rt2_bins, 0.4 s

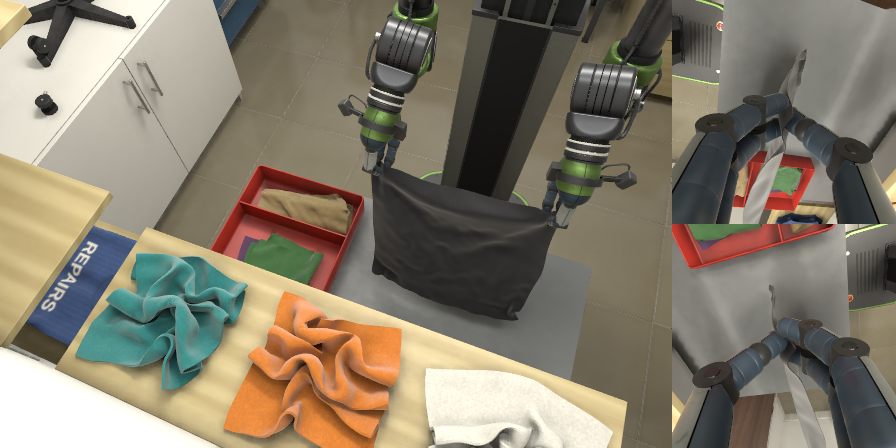R 452 -169 394, 8 0 -100, -99 15 -8, 0, tips 0 -6 146, 12 3 148, -12 4 148. L 451 151 393, 8 0 -100, 98 16 8, 0, tips 0 5 147, 12 -5 148, -12 -5 148. Base. Camera 970 21 1183, -42 -24 -88, -38 92 -8

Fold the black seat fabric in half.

0 132 128 126 128 129 128 255 128 128 128 128 128 128 128 128 128 132 128 126 128 129 128 255 128 128 128 128 128 128 128 128 128 128 128 128
